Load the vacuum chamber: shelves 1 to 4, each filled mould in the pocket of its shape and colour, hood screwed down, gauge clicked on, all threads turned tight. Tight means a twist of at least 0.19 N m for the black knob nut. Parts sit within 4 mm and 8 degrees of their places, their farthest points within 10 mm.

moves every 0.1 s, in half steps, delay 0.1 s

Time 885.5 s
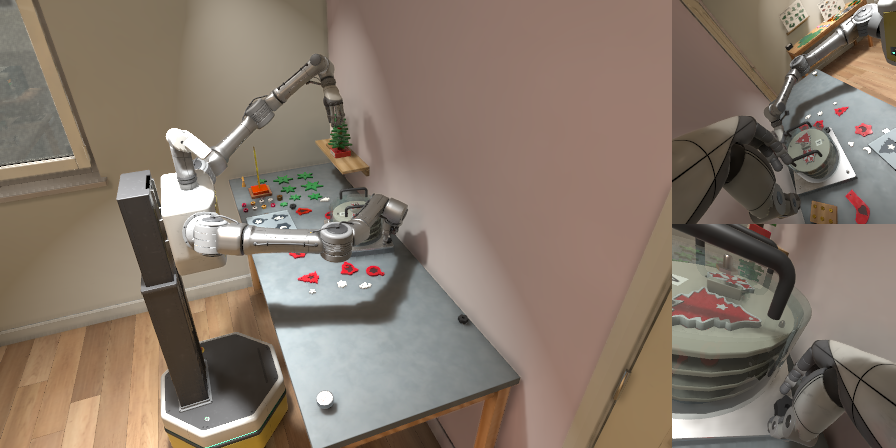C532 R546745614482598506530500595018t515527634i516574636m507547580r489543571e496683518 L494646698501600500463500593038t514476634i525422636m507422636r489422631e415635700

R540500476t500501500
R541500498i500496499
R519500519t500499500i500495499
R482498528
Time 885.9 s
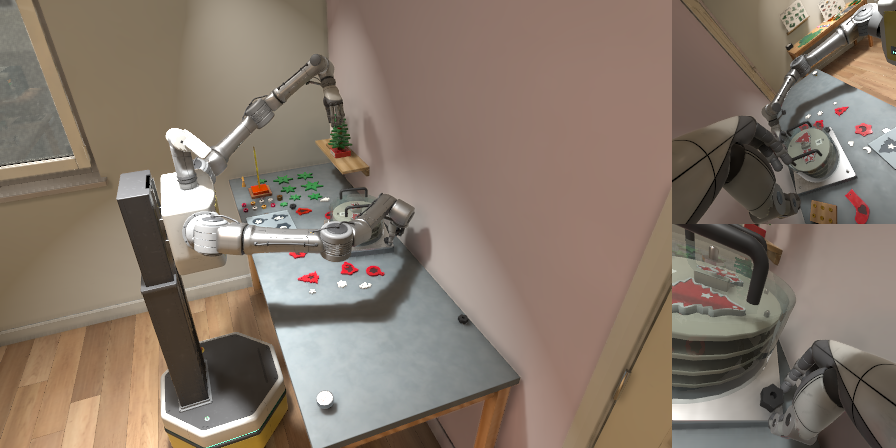C532 R553745613481598506530500596017t515528634i516575635m507547580r489543571e496684522 L495646698501600500463500593038t514476634i525422636m507422636r489422631e415635700

R455496519i500499500
R454496497
R473498478t501506499e501496470
R513500468e501500494
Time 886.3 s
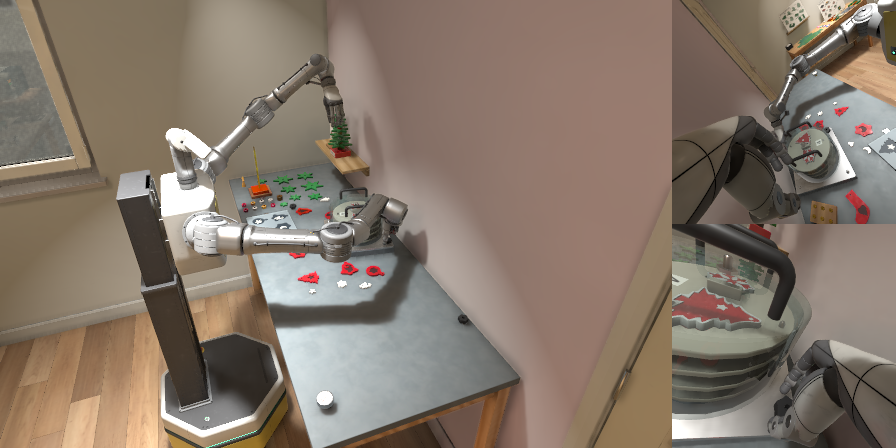C532 R547745615482598505530500596018t514526634i517574635m507547580r489543571e496684520 L494646698501600500463500593038t514476634i525422636m507422636r489422631e415635700

R540500478t500501500i499500500
R543500498
R521500519i500495499
R482496528i500498500
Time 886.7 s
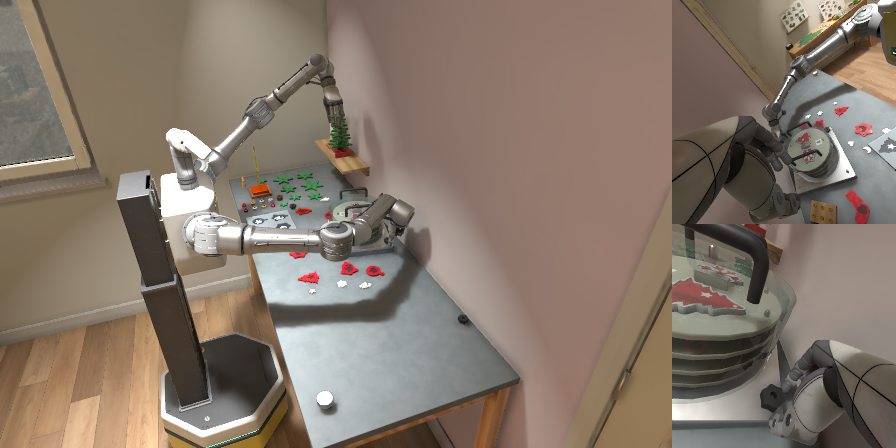C532 R553745613481598506530500596017t515528634i516575635m507547580r489543571e496684522 L495646698501600500463500593038t514476634i525422636m507422636r489422631e415635699

R453496519
R452496497
R473496480t501507499
R513498470
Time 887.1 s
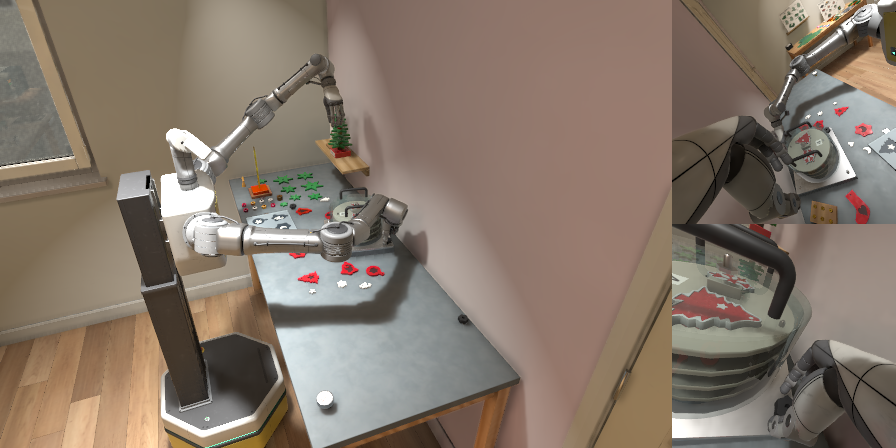C532 R546745614482598506530500596017t515527634i516574636m507547580r489543571e496683518 L494646698501600500463500593038t514476634i525422636m507422636r489422631e415635699

R540500478t500501500
R543502496t500499500
R519500519i500496499
R482498528i500499500e498496524
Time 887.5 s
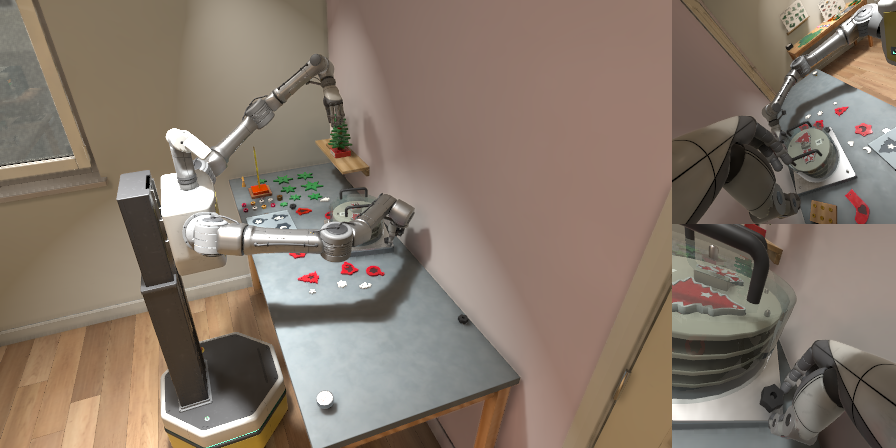C532 R553746614481598506530500596017t515527634i516574635m507547580r489543571e496685524 L495646698501600500463500593038t514476634i525422636m507422636r489422631e415635699

R455496519e501490492
R452496497
R469496479t501507499
R513496470
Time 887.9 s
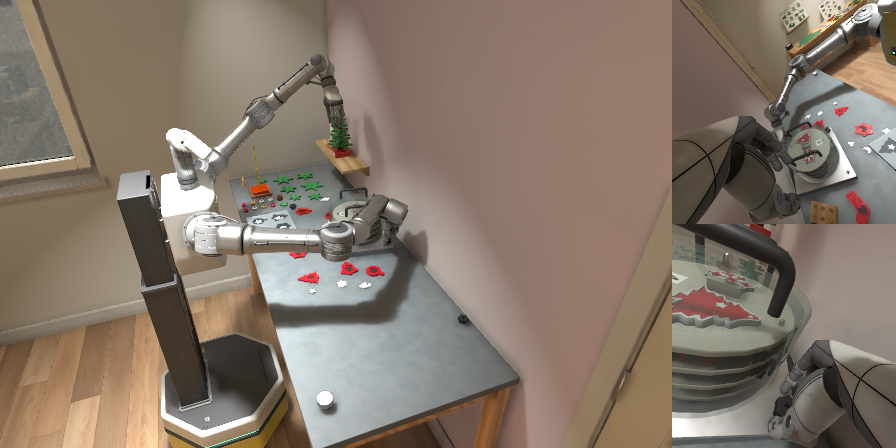C532 R547745615482598506530500596019t514526634i516574636m507547580r489543571e496683521 L494646698501600500463500593038t514476634i525422636m507422636r489422631e415635699

R540500478t500501500
R543502498
R524502516i500496499
R482498528
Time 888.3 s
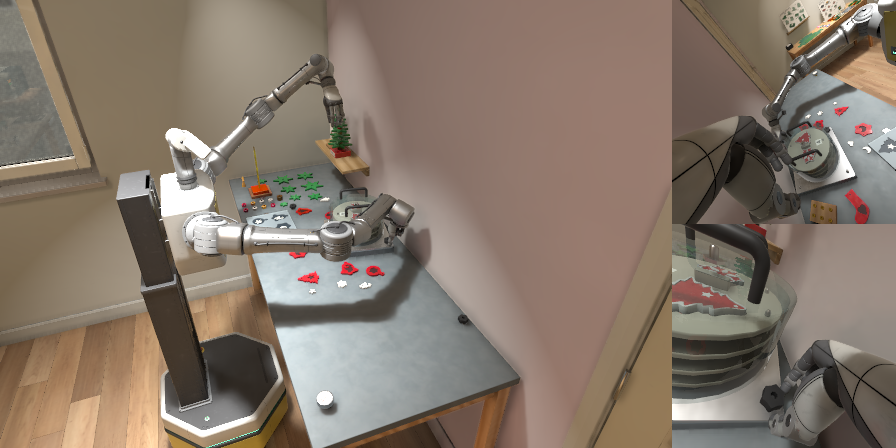C532 R553746614481598506530500596017t515527634i516574636m507547580r489543571e496685524 L495646698501600500463500593038t514476634i525422636m507422636r489422631e415635699

R457494520t500498500i500501500
R467494501t500498500i500503500
R492496489502498500500
R509498483500486500500i500502500
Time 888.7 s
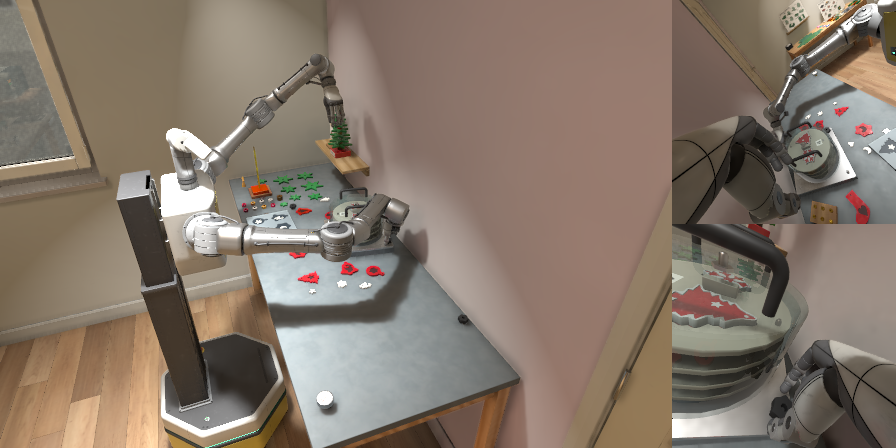C532 R549745615482598506529500596022t514523634i517576635m507547580r489543571e496684521 L494646698501600500463500593038t514476634i525422636m507422636r489422631e415635699

R507500491500472500500
R500500498500466500500
R498500500500464500500
R496496499500464500500
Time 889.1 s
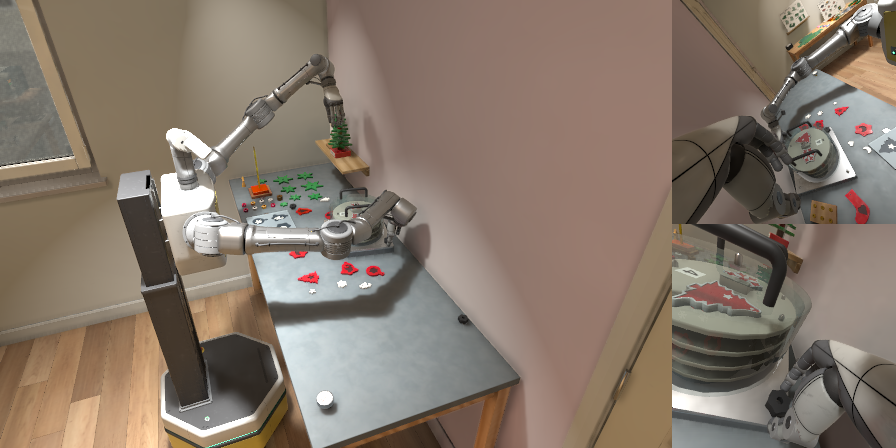C532 R550745614481598502511500599022t514524634i517577636m507547580r489543571e495686527 L495646698501600500463500593038t514476634i525422636m507422636r489422631e415635699

R496496501500466500500
R494496499500478500500
R494498499
hold
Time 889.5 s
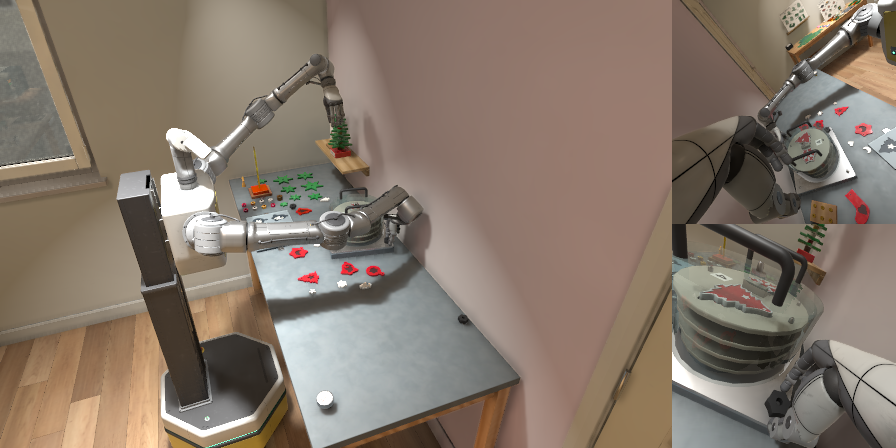C532 R550745615481598499492499600022t514524634i517577636m507547580r489543571e494686541 L494646699501600500463500593038t514476634i525422636m507422636r489422631e415635699

hold
hold
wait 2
R493496495
hold
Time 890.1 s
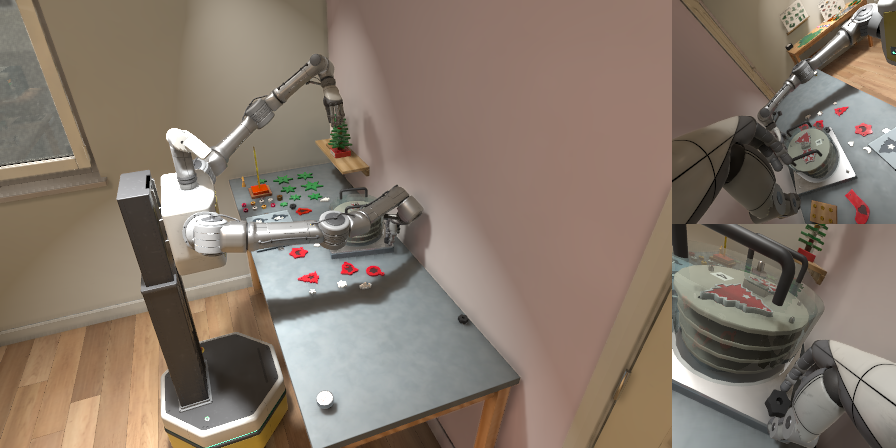C532 R550745615481598499492500600022t514524634i517577636m507547580r489543571e494686541 L494646698501600500463500593038t514476634i525422636m507422636r489422631e415635699

R493498495
hold
hold
R497496495t501504500i500496500
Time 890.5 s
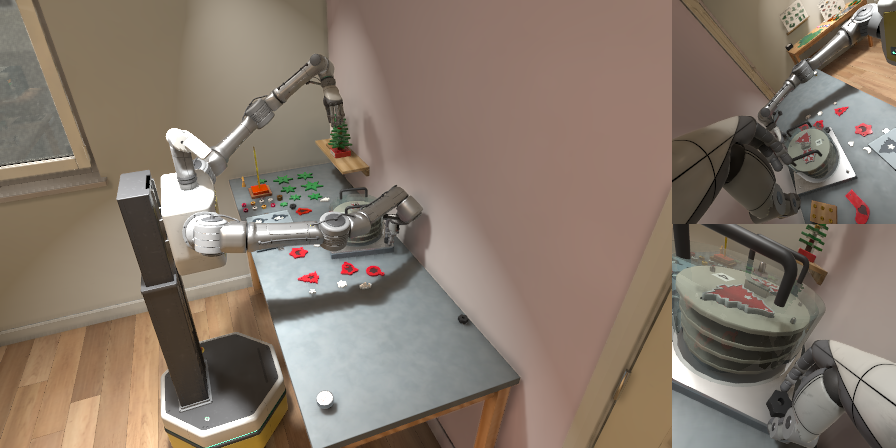C532 R550745615481598499492500600022t514524634i517577636m507547580r489543571e494686540 L494646698501600500463500593038t514476634i525422636m507422636r489422631e415635699

R497496495498500500500t501508500i499493500
Rt502510500i500490500
Rt501505500i500499500
Rt501508497i502490497
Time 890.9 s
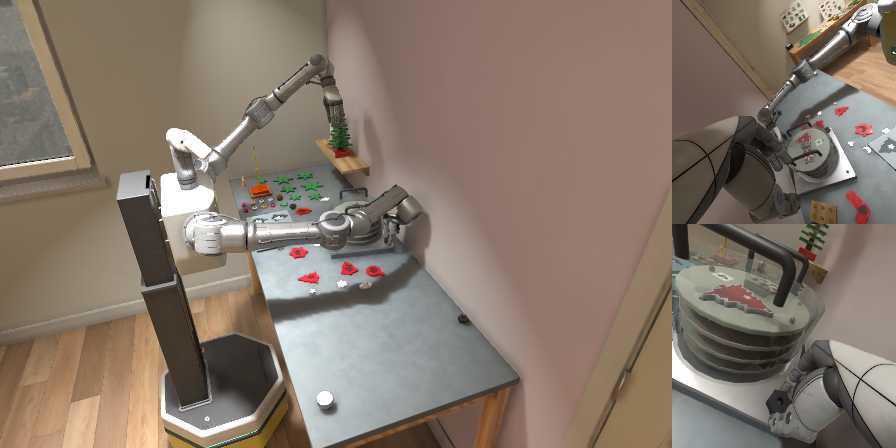C532 R550745614481598498492501600015t515529635i516573636m507547580r489543571e494686541 L494646698501600500463500593038t514476634i525422636m507422636r489422631e415635699

R495500495t502525491i504473490m500500497r500501497
R495500495500508500500t504540482i507459480r500500497e500498490
R495498495500516500500t505543480i508457478m500500496r500500497e504498472
R495496495502520500500t505543480m500500497r500500497
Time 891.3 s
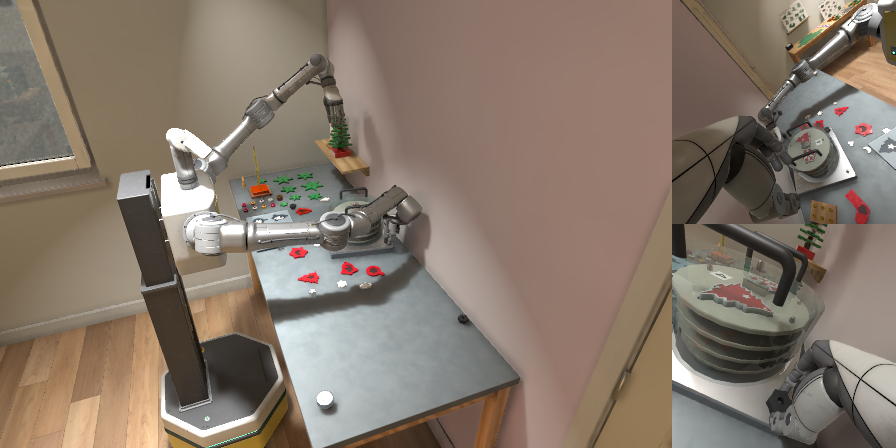C532 R550745614481598498495501600012t515531634i517571635m507547577r489544568e494686539 L495646699501600500463500593038t514476634i525422636m507422636r489422631e415635699

R495496495502520500500t505542480i507457478m500500497r500500497
R494498497500522500500t505542480m500500497r500500497
R494496497500522500500t505542480m500500497r500501497
R494496497502522500500t505542480m500500497r500501497
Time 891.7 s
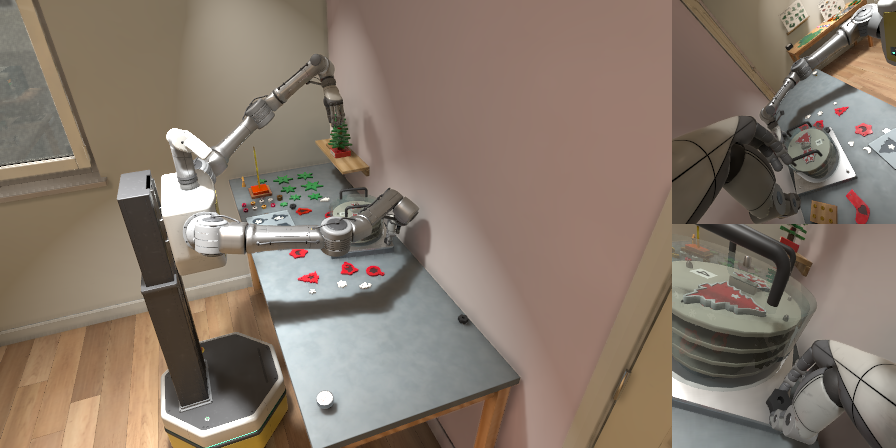C532 R550745614481598501510501599012t515531634i518572635m507547573r489544564e495685529 L495646698501600500463500593038t514476634i525422636m507422636r489422631e415635699

R494498497502522500500t505542480m500500497r500501497
R494496497500522500500t505542480m500500497
R494498497500522500500t505542480m500501498r500501498
R494498497500522500500t505542480m500501498
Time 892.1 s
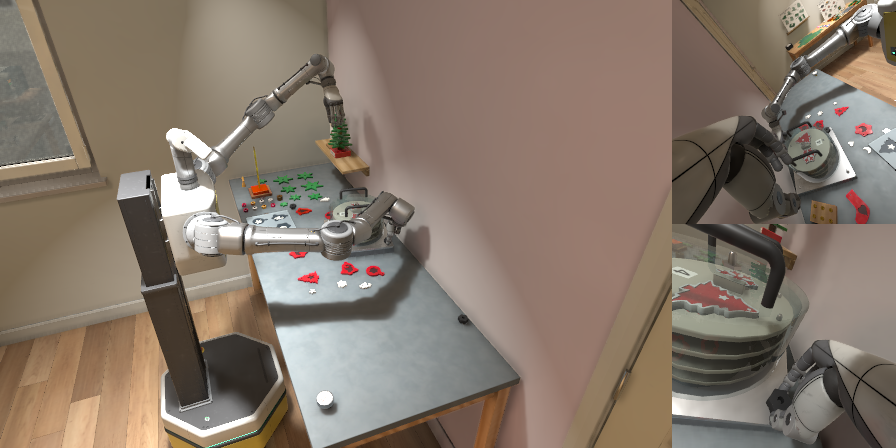C532 R550745614481598504523501597012t515531634i518572635m507547569r489545561e496684523 L495646698501600500463500593038t514476634i525422636m507422636r489422631e415635699

R494498497500522500500t506542480m500501499r500502499e499488482
R494496499500522500500t506542480
R494496499502522500500t506542480
R494498499502516500500t506542480
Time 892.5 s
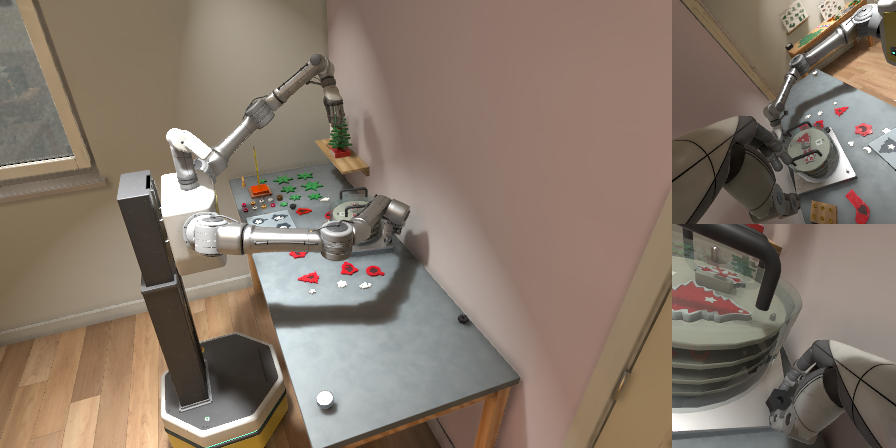C532 R550745614482598506536500593013t515531634i518572635m507548568r489547560e496682519 L495646698501600500463500593038t514476634i525422636m507422636r489422631e415635699

Rt506542480
Rt506542480i507456477
Rt506542480
R496498497500500500500t506542480
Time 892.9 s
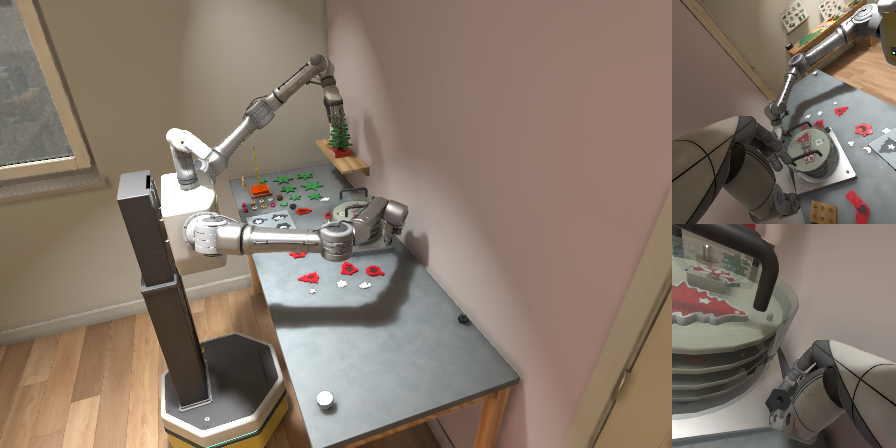C532 R550745614482598507538500592013t515531634i517572635m507548568r489547560e496682518 L495646698501600500463500593038t514476634i525422636m507422636r489422631e415635699

Rt506542480
Rt506542480
Rt506542480
R496498497500500500500t506542480
Rt506542480
